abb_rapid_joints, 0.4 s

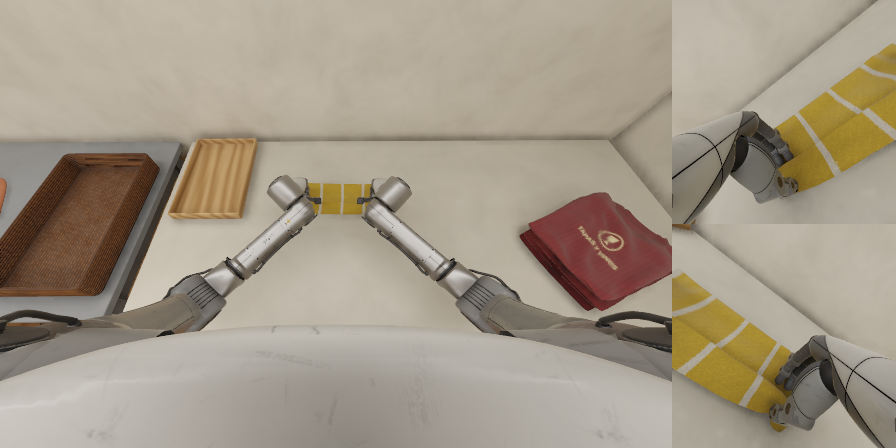R joints 18 18 -40 91 -3 -67 50, 620 -141 17, 1 0 -100, 100 -2 1, 28, tips 14 24 134, 25 67 136, 6 67 135, -11 61 132. L joints 18 15 -39 90 -3 -66 46, 622 118 17, 1 0 -100, -100 3 -1, 24, tips 15 -27 135, 25 -66 136, 7 -68 135, -11 -59 132. Torso joints 859. Base. Head 0 60. Camera 119 0 741, 49 0 -87, 0 -100 0
T_ROB_R: MoveAbsJ [18.0,17.9,-39.8,91.1,-2.7,-66.6,49.9], vmax, fine, tool0;
T_ROB_R: g_MoveTo 27.6;
T_ROB_R: Set_thumb [14.1,23.6,134.4];
T_ROB_R: Set_index [24.6,67.4,135.9];
T_ROB_R: Set_middle [6.3,67.4,135.1];
T_ROB_R: Set_ring [-11.3,60.5,131.7];
T_ROB_L: MoveAbsJ [18.5,14.8,-38.9,89.7,-2.9,-66.1,46.2], vmax, fine, tool0;
T_ROB_L: g_MoveTo 24.4;
T_ROB_L: Set_thumb [14.5,-26.5,135.0];
T_ROB_L: Set_index [25.2,-66.2,135.6];
T_ROB_L: Set_middle [6.7,-68.0,135.3];
T_ROB_L: Set_ring [-11.2,-59.1,131.7];
Set_torso [859.3];
Set_base [0.0,0.0,0.0];
Set_head [0.1,60.3];

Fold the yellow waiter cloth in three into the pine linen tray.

T_ROB_R: MoveAbsJ [18.6,17.6,-39.8,89.8,-2.4,-66.0,49.8], vmax, fine, tool0;
T_ROB_R: g_MoveTo 19.4;
T_ROB_R: Set_thumb [14.1,24.3,134.3];
T_ROB_R: Set_index [24.7,58.5,135.4];
T_ROB_R: Set_middle [6.3,60.3,134.9];
T_ROB_R: Set_ring [-11.3,50.8,130.8];
T_ROB_L: MoveAbsJ [19.1,14.7,-38.8,88.4,-2.4,-65.7,46.0], vmax, fine, tool0;
T_ROB_L: g_MoveTo 13.6;
T_ROB_L: Set_thumb [15.5,-29.5,134.0];
T_ROB_L: Set_index [25.2,-56.9,134.8];
T_ROB_L: Set_middle [6.7,-60.4,135.1];
T_ROB_L: Set_ring [-11.2,-51.4,131.2];
Set_base [0.3,0.0,0.0];
Set_head [0.0,60.3];
